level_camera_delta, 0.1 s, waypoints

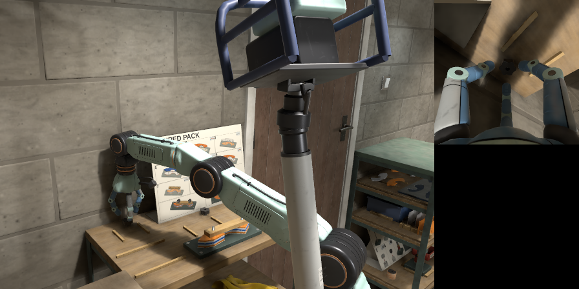R -294 582 1169, -2 100 3, -62 2 -79, 48, tips 0 -32 147, 28 16 147, -28 16 147. Base. Camera 1480, 1 27 96, 100 -2 0

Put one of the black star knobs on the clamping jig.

R497523499500500500499t500500500i500500500m500500500 B500500500
